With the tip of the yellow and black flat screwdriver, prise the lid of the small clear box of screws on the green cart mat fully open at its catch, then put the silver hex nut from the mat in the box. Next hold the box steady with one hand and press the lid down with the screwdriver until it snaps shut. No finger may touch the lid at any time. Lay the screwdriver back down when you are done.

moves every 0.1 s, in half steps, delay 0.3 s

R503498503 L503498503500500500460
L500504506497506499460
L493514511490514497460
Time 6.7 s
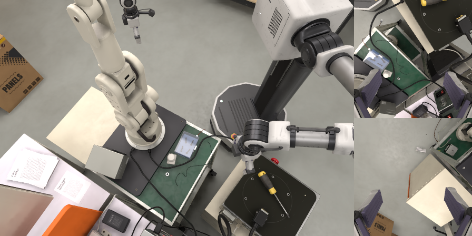C565 R440724471500600500523500403096e504625486 L547705305500600500523500403096e623627297

R501500502 L487524517485522493460
L480530522482526490463
L477534525480530490500
L477534525480532490500
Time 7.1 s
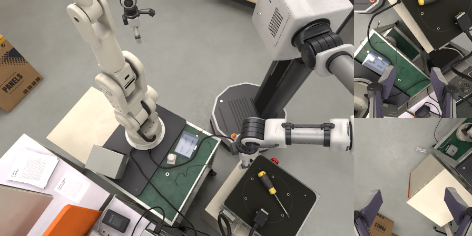C565 R441723470500600500523500403096e504625486 L546707306502600496517496401049e619623298

L479536524480534490500
L479536524480534490500
L479536524480534492500
L478536527480532492500
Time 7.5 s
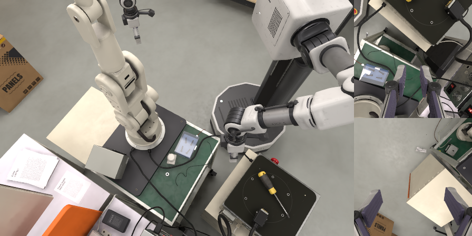C565 R440724471500600500523500403096e504625486 L541714310508598481495481402024e598608309

L480536526480532490500
L478536527480534490500
L478536527480534490500
L480536528482532490500
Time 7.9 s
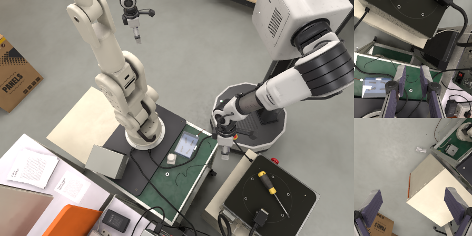C565 R440724470500600500523500403096e504625486 L537722315509593465471469409024e575604323

L482536527482532490500
L483536529480532490500
L483536529480534490500
L483536529480532492500
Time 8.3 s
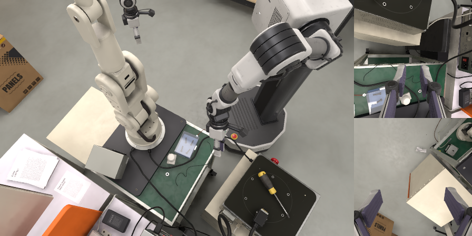C565 R440724471500600500523500403096e504625486 L532729319507588452451461422024e554607340

L483536529480532492500
L485536529480532490500
L485536531482532490500
L486536532482534490500
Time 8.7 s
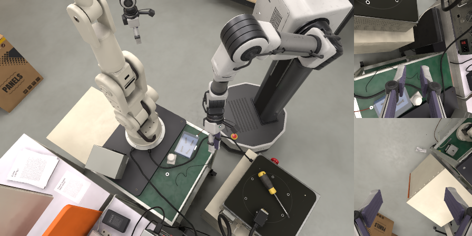C565 R440724471500600500523500403096e504624486 L528738325500578438431455444024e539616357

L486536532480534490500
L486536532480534490500
L488536534480532490500
L488538534479532488500
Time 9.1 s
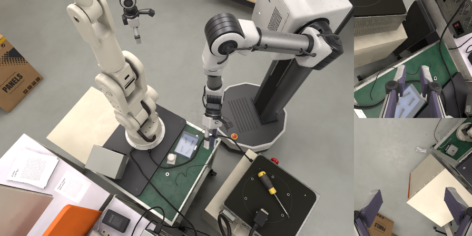C565 R440724471500600500523500403096e504624486 L524745332490569429417455468024e530627372

L489538536479532488500
L489538536480534490500
L492536537480534490500
L492536537480532490500
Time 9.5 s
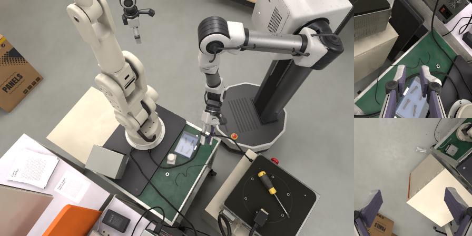C565 R440724471500600500523500403096e504624486 L522752337480561423410458491024e525641385

L492536537480532490500
L490538539480534490500
L492538539480534490500
L492538539482532490500
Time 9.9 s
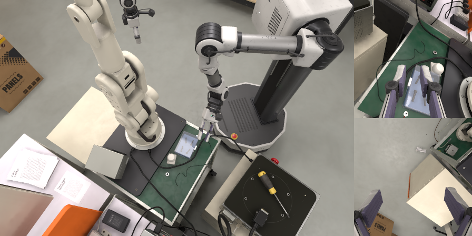C565 R440724471500600500523500403096e504624486 L519761346465550421408467520024e523655393

L494536538482532490500
L494536538480532490500
L495538540480534490500
L495538540480534490500
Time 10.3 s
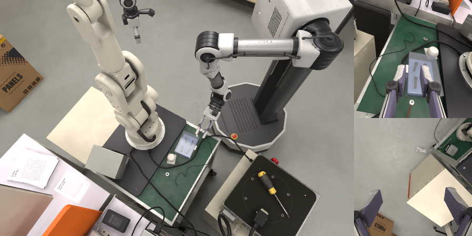C565 R440724471500600500523500403096e504624486 L517769354451543424413479545024e524669398

L495534535482530490500
L496528531484526491500
L499520522490518495500
hold
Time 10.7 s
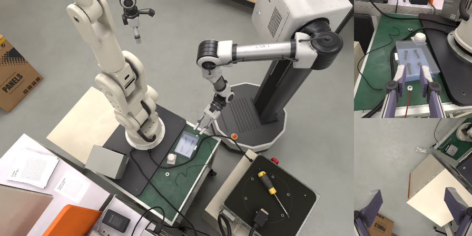C565 R440724471500600500523500403096e504624486 L516776362437536431425493565024e526681399

hold
hold
hold
hold
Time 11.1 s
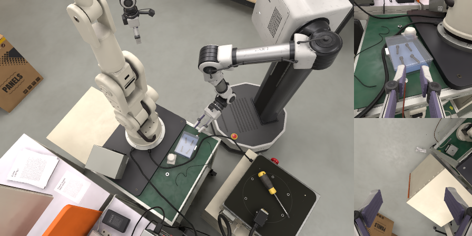C565 R440724471500600500523500403096e504625486 L515780366431534436432500573024e527687399

L502498499
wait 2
L493518498501498497500
L483536495503494497500
L483540489505492496500
L490530484503494497500
L501516478
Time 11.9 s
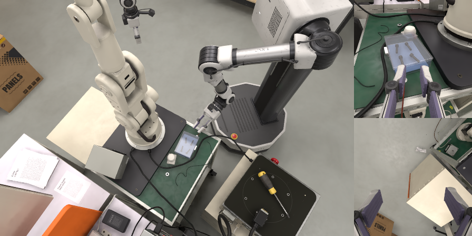C565 R440724471500600500523500403096e504625486 L514781366432535436431500573024e527688398

L509506478500498500540
L503502484494494506540
L492504496484490516540
L489506504479488520529
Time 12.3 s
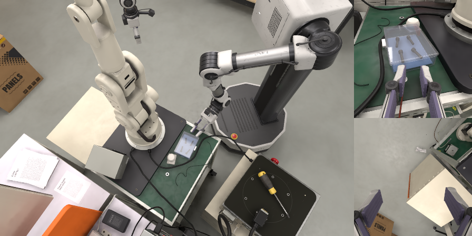C565 R440724471500600500523500403096e504625486 L512788362435537433428500570024e528692395

L492506507479488518500
L498502505485494512500
L501500502494498506528
L502500499
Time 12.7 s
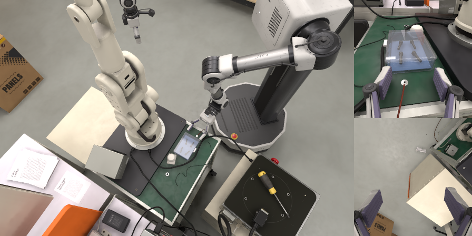C565 R440724471500600500523500403096e504625486 L511789361437523426424500564068e530698394

L502502499
hold
hold
hold
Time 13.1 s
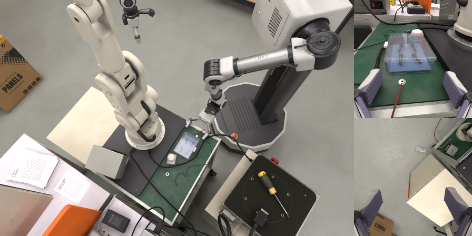C565 R440724471500600500523500403096e504625486 L510790362438517423422500563096e532703395

L493498487
L487496475
L484496467500494500500
L489498470500490500500
L494498477500486500500
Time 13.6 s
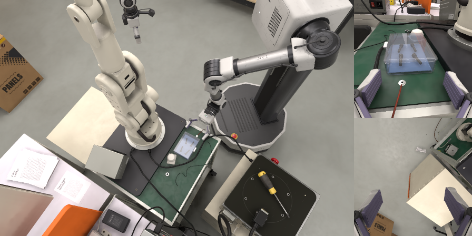C565 R440724471500600500523500403096e504625486 L509790360438517424422500563096e532703394

L498498484500486500500
L501498491
hold
L502500499
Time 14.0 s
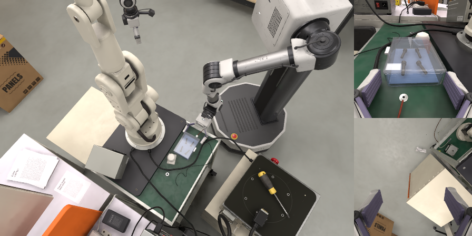C565 R440724471500600500523500403096e504625486 L507789355444517419418500557096e532702391

L502498499502500499474
L502498499
hold
hold
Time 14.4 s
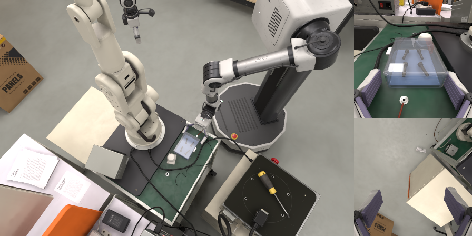C565 R440724471500600500523500403096e504624486 L507790354446517418417500555096e532702391

hold
hold
R502492499 L502494499
R502480499e496492499 L502482499e501486497
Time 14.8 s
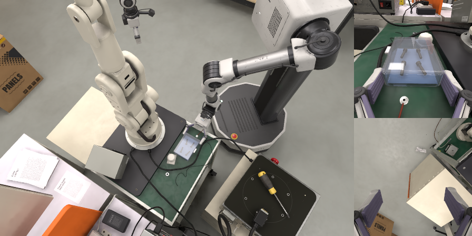C565 R440724471500600500523500403096e504625486 L507789354446518418417500555088e531702391

R503462501e496472499 L500464500e503470497
R504450501e496460499 L502450499e504456499
R504448501e496460499 L504448499e501454497
R504454499e496466499 L502454499e501460497
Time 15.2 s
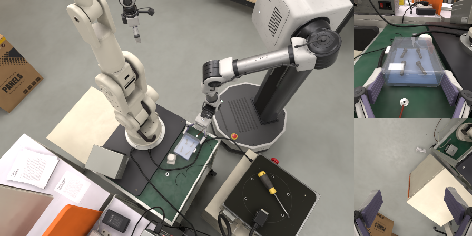C565 R440721471500600500523500403096e505623486 L507787354446518418417500555087e531700391

R502468499e496480499 L500468500499500503500e502474499
hold
hold
hold
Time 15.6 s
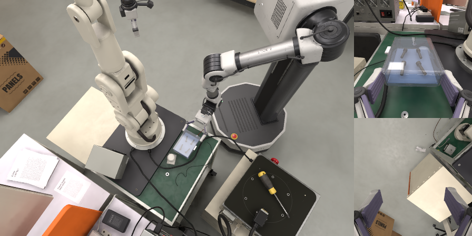C565 R440712471500600500523500403096e504613486 L507778354446518418417500555087e531690391

hold
hold
L520486485500488500500
L538474470500478500500
L553462456500466500500
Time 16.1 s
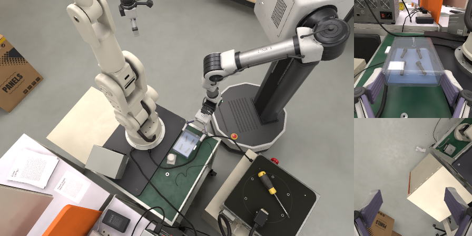C565 R440711471500600500523500403096e504612486 L507777354446518418417500555087e532689391

L561456449498460501500
L564452446498456501500
L568454445498456501500
L566454447500456500500
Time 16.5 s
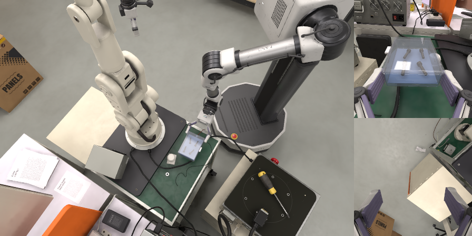C565 R440711471500600500523500403096e504612486 L513773349456518412410500544087e530685391

L564458454500456500500
L560464471498456501500
L559472486498456501500
L556480497499456498500
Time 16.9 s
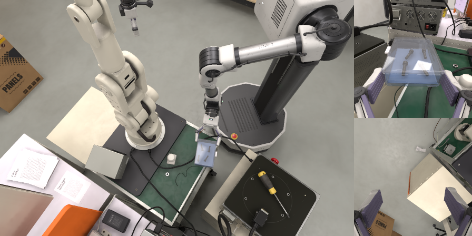C565 R440711471500600500523500403096e504612486 L525764338483518403402500517087e526677387

R504498501 L554482502499454498500
L553482505500456500500
L553482505498456501500
L553482505500456500500
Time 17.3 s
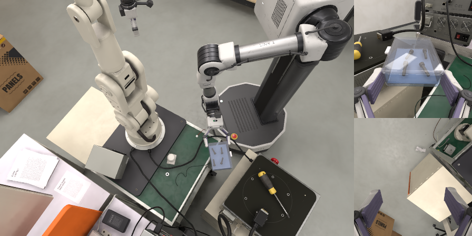C565 R440711471500600500523500403096e504612486 L535759334508518402400499492087e525671385

R504500499 L553484505500456500500
R515504495494506494500 L553482507500456500500
R528512490487514488500 L553482507500456500500
R540518486483520483500 L552482509500456500500
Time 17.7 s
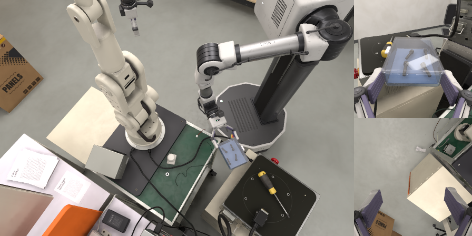C565 R440711471500600500523500403096e505612486 L545756335537517409407500463087e524667383

R547522484480524479500 L547484513500458500500
R550524480479526478500 L532488525500456500500
R551524482479526478500 L519492536499456498500
R550524480477526476500 L508494546499456498500
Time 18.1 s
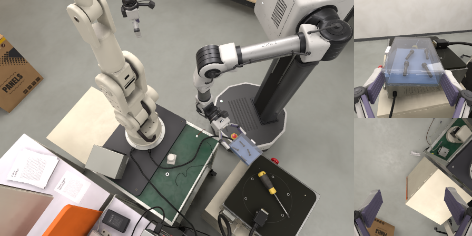C565 R444713469507600493514492401096e504613487 L557753337564518426424500435087e524664377

R550524480477526476500 L505496549500458500500
R550524480477526476500 L501496552500458500500
R551524482477526476500 L501496552500456500500
R551524482477526476500 L501498552500456500500
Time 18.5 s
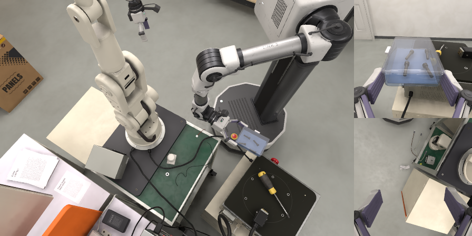C565 R454719465519595477494477403096e503614490 L561751343583517447447500415087e524663373

R550524480477526476500 L501498552500456500500
R548522481478526478500 L501496551500456500500
R550522480477526476500 L499496551500456500500
R550524480477526476500 L500496553502456499500
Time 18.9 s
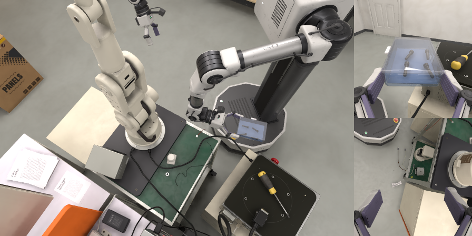C565 R464724461528586458472466410096e501618494 L561751354595518474473499404087e524663370

R550524480479526476500 L498496554502456499500
R548524481479526478500 L493496551500456500500
R548522481478526478500 L486496550500456500500
R548522481478526478500 L472498548500456500500
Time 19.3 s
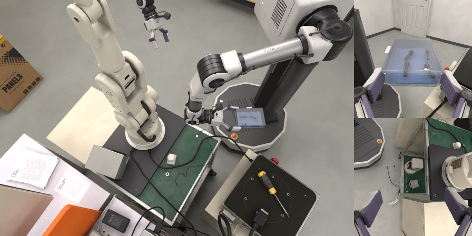C565 R472728457532575443453460421096e499622497 L560750363598518498498499400087e525664367

R548522481477526476500 L458498544500456500500
R548524481477526476500 L447500542500456500500
R547524482478526478500 L442498541500456500500
R547522482478526478500 L442498541502456499500
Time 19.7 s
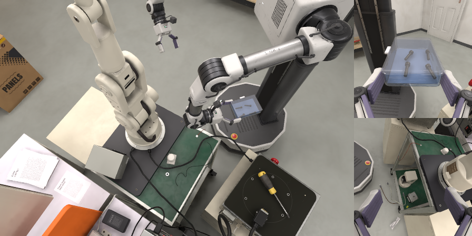C565 R483734452530559425432458440096e497629499 L557750375594518530531499405087e526664363

R547522484478526478500 L441498542502456499500
R547522484478526478500 L442500539501456502500
R547522482479526478500 L442498539501456502500
R547522482479526476500 L440498540500456500500
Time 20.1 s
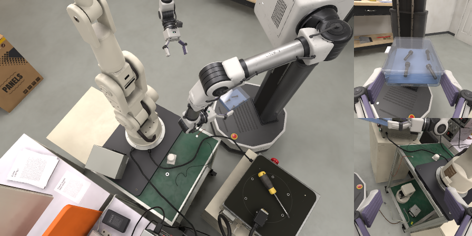C565 R492739448523542412416463460096e495639500 L545750383581518556557499418087e527665360

R547522482477524476500 L440498540500456500500
R547522482478524478500 L439500538500456500500
R547524484478526478500 L439498538501456502500
R547524484479526478500 L439498538500456500500
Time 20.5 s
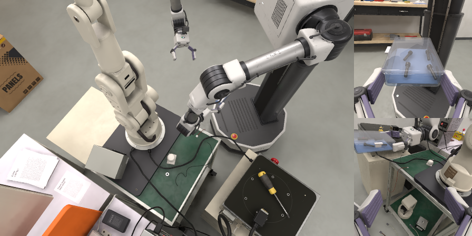C565 R501744445511525404405474482096e495651498 L533750391561518577578500438087e528667358

R545522484479526478500 L441498538500458500500
R541520484481522481500 L446498534500462500500
R534516488484520484500 L457498528501468502500
R519508493 L476498515501480502500
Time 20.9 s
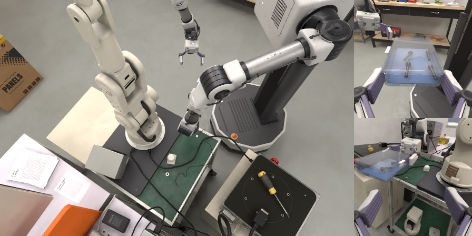C565 R510749441497510401401488502096e497666493 L520750399536518591593499463087e528666358

R508502499497504497500
L501498502
hold
hold
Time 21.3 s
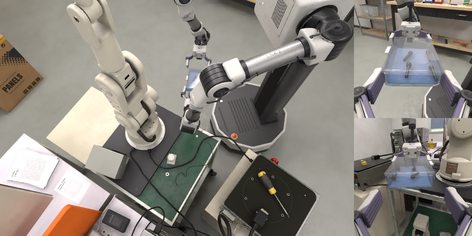C565 R516752439484501401401500516096e501677487 L511750405517518597599500483087e527665359

hold
hold
R504498501 L503498501
L503498503
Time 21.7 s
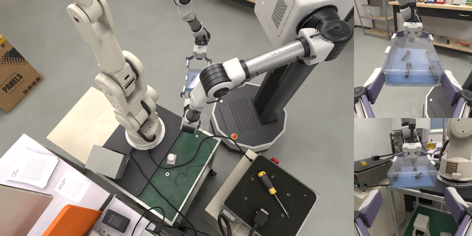C565 R516752439484500401401500516096e501678487 L511750405516518597599500484087e527665359

hold
R502498499
hold
hold
R498498482
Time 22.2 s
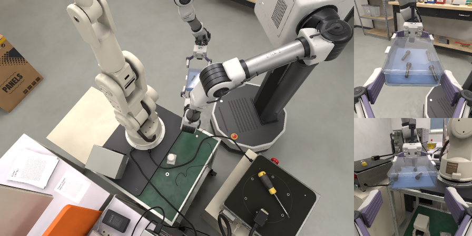C565 R516752439484500401401500516096e501678487 L511750405516518597599500484087e527665359

R494498460
R492500448
R495500449
R496500459500502500500
R498498469
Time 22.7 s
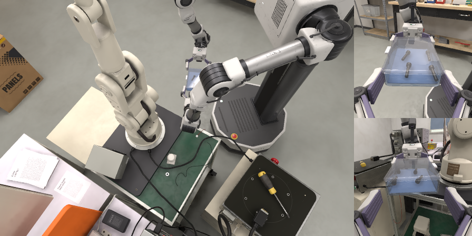C565 R516752435485500401401500515096e501677483 L511750405516519597599500484087e527665359

R499498485
R501498496
hold
R503498501500500500474
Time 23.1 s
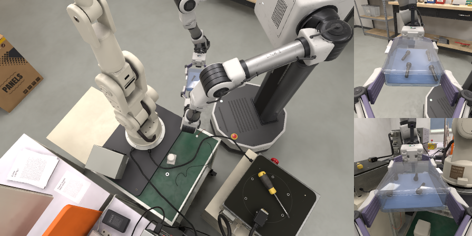C565 R514752425484500401401500516096e504676475 L511750405516518597599500484087e527665359

hold
hold
hold
hold
hold
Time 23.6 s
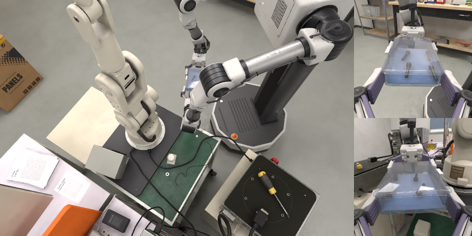C565 R514752425484500401401500516088e504676474 L511750405516518597599500484087e527665359

L503498501500500500510
hold
hold
hold
L499498492
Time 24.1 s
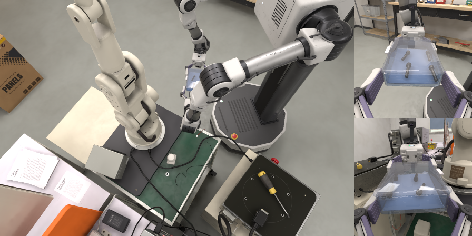C565 R514752425484500401401500516087e504676474 L511750405516518597599500484095e527665359

L497498473
L503498454501504502500
L513498440498514507500
L526498436498522511500
L535496443497530516500
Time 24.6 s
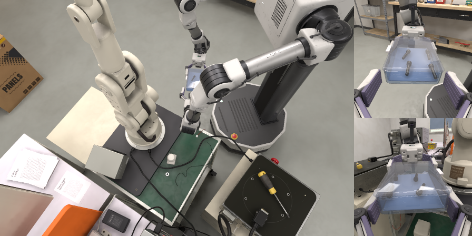C565 R514752425484500401401500516087e504676474 L511750403516518597599500484096e528665358

L544496449498534518500
L545494453496538520500
L546496450496538520500
L546496450496538520500
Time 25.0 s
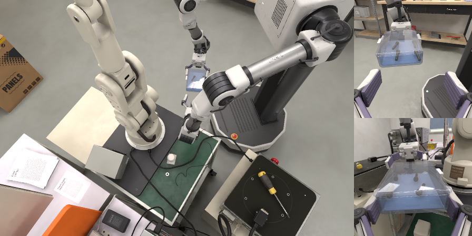C565 R514752425484500401401500516087e504676474 L515750390527521594596507471096e530666351

L546498450496538518500
L546498450496538518500
L547498452496538518500
L546496450496538520500
